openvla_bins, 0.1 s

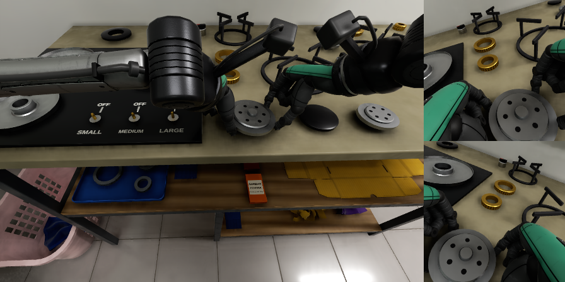R 125 -57 386, -39 62 68, -13 -77 63, 28, tips 10 17 124, 14 78 126, 6 43 74, -10 40 66, -21 39 59. L 39 -47 382, 37 55 75, 14 77 -63, 29, tips 10 -16 124, 14 -77 126, 6 -43 75, -10 -40 66, -21 -39 60. Base. Camera 284, 1 -63 -77

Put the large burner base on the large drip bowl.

128 128 128 128 128 128 36 128 128 128 128 128 128 128 128 128 128 128 128 128 128 128 129 128 128 128 128 128 35 129 128 128 128 128 128 128 128 128 128 128 128 128 128 128 128 128 128
